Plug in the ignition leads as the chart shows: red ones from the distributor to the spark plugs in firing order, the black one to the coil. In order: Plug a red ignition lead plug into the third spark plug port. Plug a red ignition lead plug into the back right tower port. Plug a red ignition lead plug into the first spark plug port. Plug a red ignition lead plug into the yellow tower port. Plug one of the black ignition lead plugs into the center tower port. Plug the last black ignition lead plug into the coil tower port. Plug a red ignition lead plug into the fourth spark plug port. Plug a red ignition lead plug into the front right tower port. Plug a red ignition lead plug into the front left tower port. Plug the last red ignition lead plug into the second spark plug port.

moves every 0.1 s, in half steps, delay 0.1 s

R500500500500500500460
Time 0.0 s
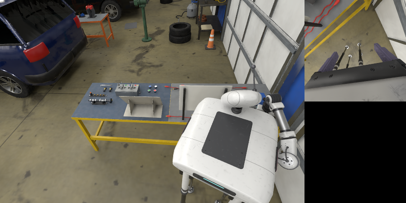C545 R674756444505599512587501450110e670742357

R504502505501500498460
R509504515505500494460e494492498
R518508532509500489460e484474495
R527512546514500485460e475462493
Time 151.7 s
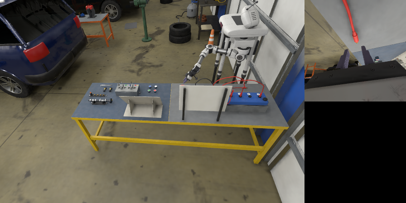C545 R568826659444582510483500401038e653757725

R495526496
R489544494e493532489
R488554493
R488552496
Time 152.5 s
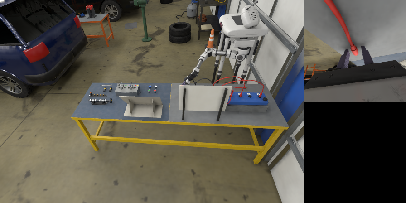C545 R565841657444582510483500401023e650766721

R500502500
hold
hold
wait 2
R503490500498500499500
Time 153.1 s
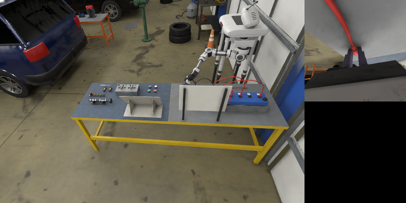C545 R565841657443582510483500401016e650767721

R507476498497502498500
R513456493494506495500
R521444486489510491500
R525434481481514488500
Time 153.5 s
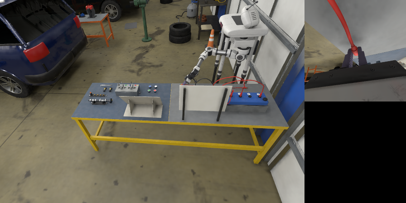C545 R568832656447584508479496402016e651762722

R528434476477520484500e505484509
R532438469475522480500
R535444461475522480500
R538452454476520482500
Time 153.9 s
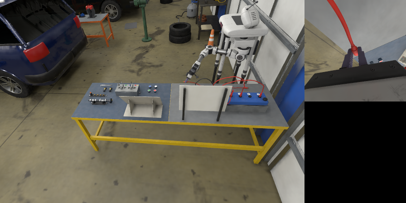C545 R575818649459591499462483409016e652759723

R543462447476520482500
R547466443473522482500
R548468438473522482500
R548468438476522482500
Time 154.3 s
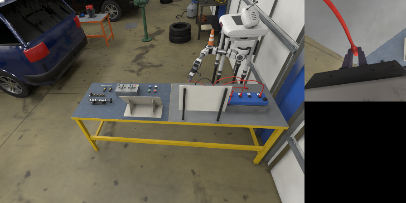C545 R585810637471595487445473421016e651758721

R548468438476520482500
R545468439473520482500
R545468439473522482500
R548468438473522482500
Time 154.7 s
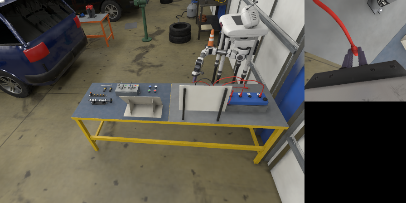C545 R595803624481595473430468437016e649760719

R548466438475520480500
R545466439476520482500
R545466436475522483500
R546466437473522482500
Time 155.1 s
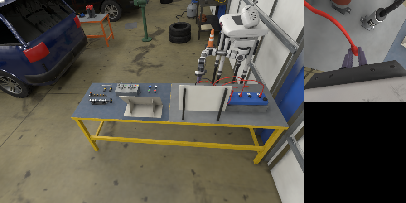C545 R606796610489590458416469455016e648762716

R545464439473522482500
R547468440473522482500
R548472441475520483500
R553480442475520483500
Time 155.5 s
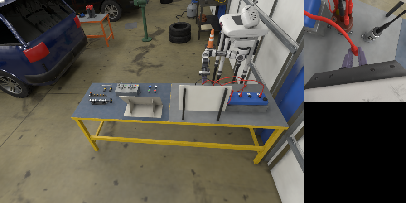C545 R616789597493582443407475475016e648765714

R557486446473522482500
R560492448473522482500e501538496
R559494447473522482500
R550496442475522480500
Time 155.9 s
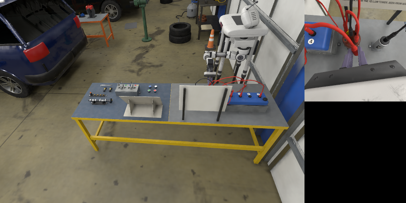C545 R630786586493571430401485495016e647772713

R538500441476520482500
R521506443478518486500
R505510451481516488500
R500512467489510491500
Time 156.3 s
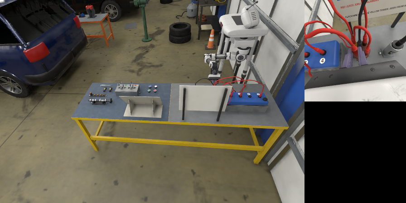C545 R635787574491560420401498510016e647778707

R499514484495504496500
R499510494
R498506499498500499500
hold
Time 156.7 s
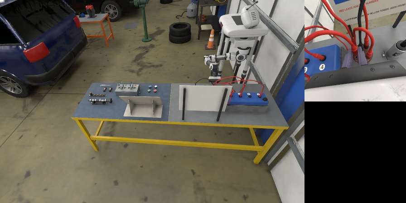C545 R635789572490558419401500512016e647781706

hold
hold
hold
hold
hold
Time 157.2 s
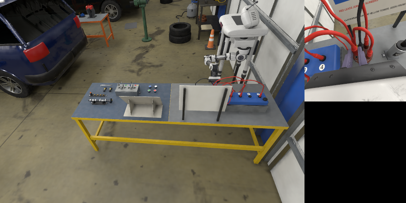C545 R635789572490558419401500512016e647781706

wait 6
R507502498
R511506496499500502500
R508516496
R504526498
R501530498
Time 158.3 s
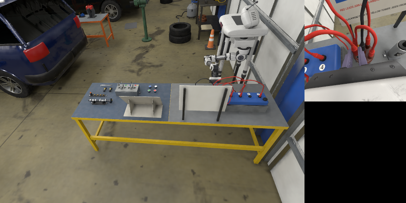C545 R636792571490557419401499512016e647783706

R500528500
R499524502
R499518502
R500512500
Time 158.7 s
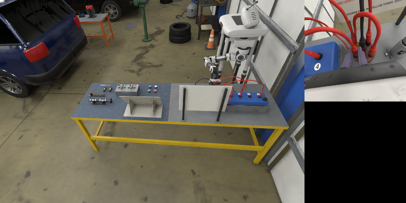C545 R636797571490557418401499512016e648786707

hold
hold
hold
R500514500
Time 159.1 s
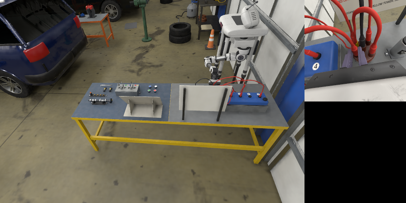C545 R636798571490557418401499512016e648787707

R500526500503500500500
R500532500507500498500
R500532497511502496500
R500526497514500495500
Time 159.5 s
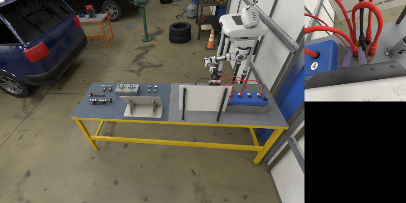C545 R636800571490557418401499512016e648788707

R501526496515500497500
R501524496514500498500
hold
R501524496
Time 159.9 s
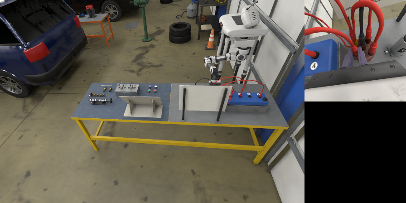C545 R636800571490561421401499512016e647785706

hold
R501522496
R501510498504500498500
R500498500500500500500
R500494500
hold
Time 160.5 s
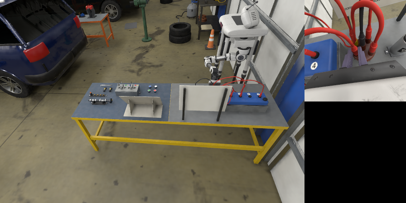C545 R636800571490561421401499512016e647785706

hold
hold
R502494501499500502514
hold
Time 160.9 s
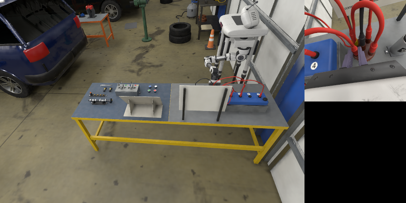C545 R636800571490561422401499512016e647785706

hold
hold
hold
hold
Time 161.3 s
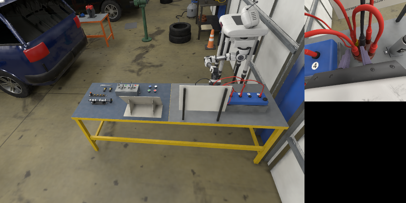C545 R636799571490561421401498512030e647784706

hold
R501498506
R501490516500500500508
R504480531500498500500
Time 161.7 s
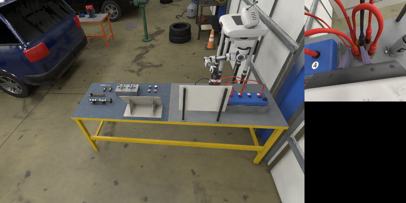C545 R637798573490561421401499512030e648784707

R507474546500492500500
R514478554502482501500
R518488555502472504500
R530494546502466504500
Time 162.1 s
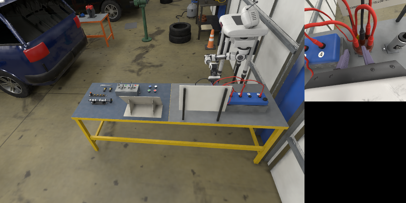C545 R639794584498561421400497500038e651783717

R543498533502462504500
R553500523504462505500
R561500517504462505500
R564500512502462504500
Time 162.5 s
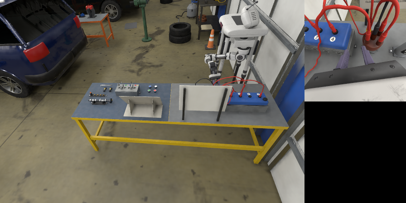C545 R650794590517563425404493472038e653785720

R564500512502460504500
R566498513504460505500
R565498515504462505500
R565500515505462504500
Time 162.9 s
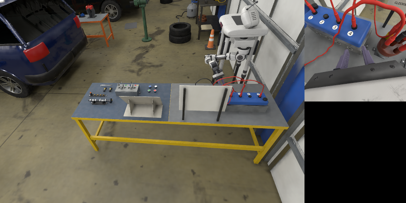C545 R664794593535566434417490446038e652786717

R563500513505462504500
R563500513502462504500
R563500516502462504500
R562500518504462505500
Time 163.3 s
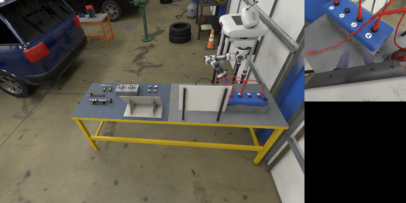C545 R678794596550569448436489424038e650786712

R561500517504462505500
R562500515504462505500
R561500517504462505500
R559500518502462504500
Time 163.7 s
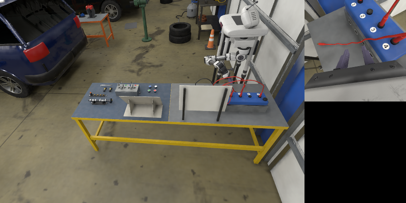C545 R692794600559573465461488409038e647784705

R559500518502462504500
R561498517504462505500
R559498515504462505500
R558500517504464505500
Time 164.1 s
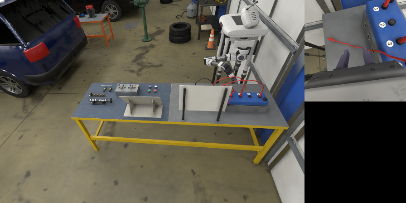C545 R705794604564576485489489401038e644782695

R558500517504464505500
R558500517502462504500
R558500517502462504500
R558500517504462505500
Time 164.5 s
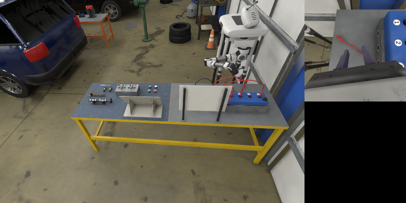C545 R717794608562578504518491402038e643779682

R555498517504462505500
R555498517504462505500
R555500517504462505500e506478424
R556500516502462504500e510478425
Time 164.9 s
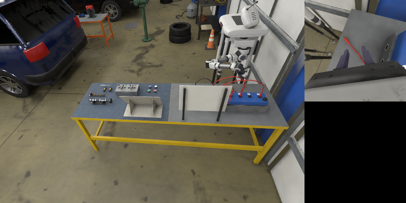C545 R730794613554581523546495411038e643775666

R555500514502464504500
R552500515504464505500
R549500515504466505500
R540498511502472504500
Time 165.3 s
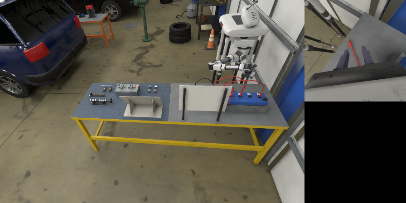C545 R741794616543582539568499427038e648771648

R527498508502480501500
R515498504502490501500
R506500502
hold
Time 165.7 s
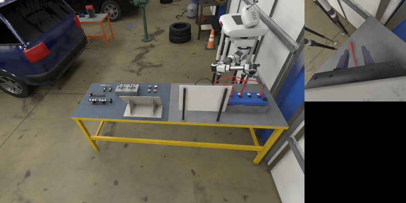C545 R745793617537582543575501434038e651770642

hold
hold
B495498500
B482495501
B469492502
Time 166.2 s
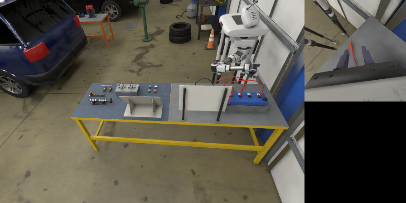C545 R745794618538582543575501434038e650770645

B463491503
B468492503
B482496501
hold
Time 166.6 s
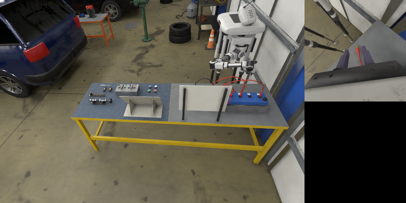C545 R744793634537582543575500434038e649770658

hold
hold
hold
hold
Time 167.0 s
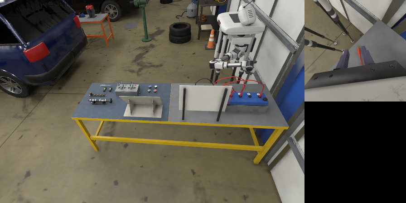C545 R744793633537582543575501434038e650770657

hold
R500512500
R500528500
R500550500
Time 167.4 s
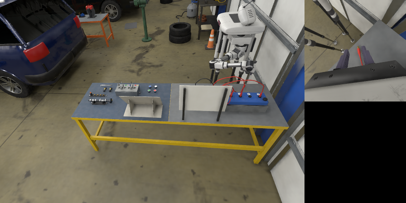C545 R744795633537582543575501434038e649772658

R500568500
R500582500
R500588500
R500582500
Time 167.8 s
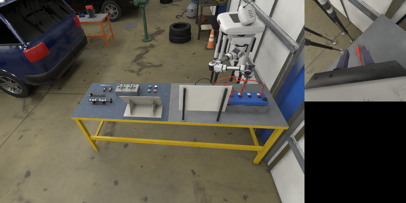C545 R744811633538582544575501434038e650782661

R500570500
R500550500
R500534500
R500520500
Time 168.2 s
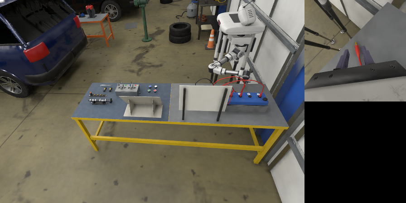C545 R744824633538582543575500434038e650787663

R498510499
hold
hold
hold
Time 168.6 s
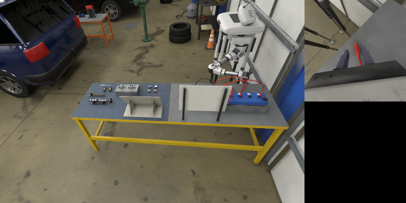C545 R744827633538582543575500434038e650788663

R503512502
R505528504
R506544505
R507552508498498499500
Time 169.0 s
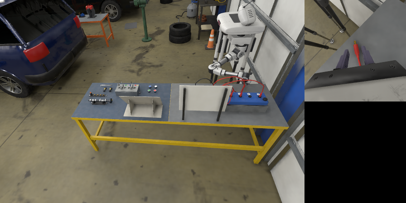C545 R745832634538582543575500434038e651790664

R507548508
R508536506500500500462
R505522504
R502512501
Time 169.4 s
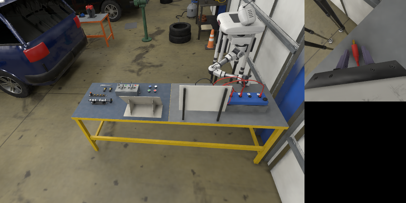C545 R746840635538582543576500434032e652794665

R500506500
hold
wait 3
R498492499
R495478496499500502500
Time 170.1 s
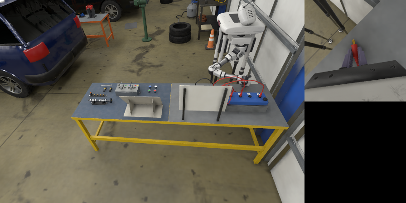C545 R746841635538582543575500434016e652794665

R491460485491498505500
R487446477485498509500
R485438471479496514500
R484438465475496519500
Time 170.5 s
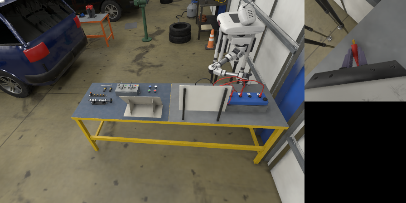C545 R744831632533587537576498435016e650785662

R483440459471496521500
R480442454471496521500
R478448447471496521500
R478454440471496521500
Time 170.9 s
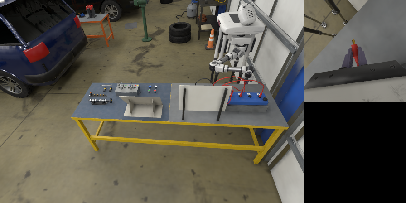C545 R740818622518597518579497439016e651771655

R477458434468496521500
R477460432468494521500
R477460432470494522500
R478460430470496522500e514460478
